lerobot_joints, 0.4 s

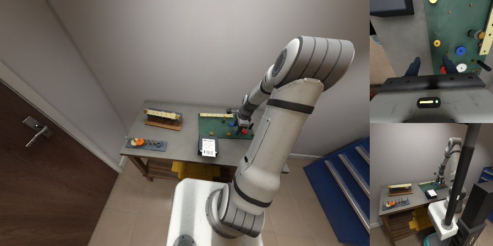R joints 13 29 118 1 34 -106, 508 -103 112, -1 1 -100, 100 4 -1, 58. Torso joints 520. Base. Head 8 51. Camera -1 160 746, 63 8 -77, 13 -99 0
{"j1.pos": 13.2, "j2.pos": 28.6, "j3.pos": 117.8, "j4.pos": 0.8, "j5.pos": 34.0, "j6.pos": -106.3, "grip.pos": 53, "t1.pos": 519.6, "forward.pos": 0.0, "left.pos": 0.0, "turn_left.pos": 0.0, "pan.pos": 7.6, "tilt.pos": 50.7}

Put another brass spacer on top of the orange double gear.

{"j1.pos": 23.5, "j2.pos": 34.5, "j3.pos": 107.4, "j4.pos": 0.0, "j5.pos": 38.4, "j6.pos": -116.1, "grip.pos": 53, "t1.pos": 519.6, "forward.pos": 0.0, "left.pos": 0.0, "turn_left.pos": 0.0, "pan.pos": 7.5, "tilt.pos": 50.7}
